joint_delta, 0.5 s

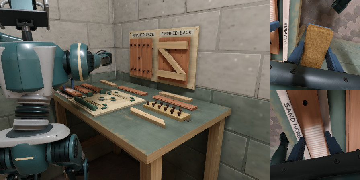R joints 88 24 -91 92 -92 89 38, 473 -66 43, 0 0 -100, 50 -87 0, 49. L joints 122 26 -114 108 -65 75 -77, 403 79 131, 0 1 -100, -50 87 1, 51. Torso joints 314. Base. Camera -855 -307 361, 95 -18 -26, -19 -98 -1

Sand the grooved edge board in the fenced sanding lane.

R512501489501511494499490 L504500503498505505498490 T495 B500500500
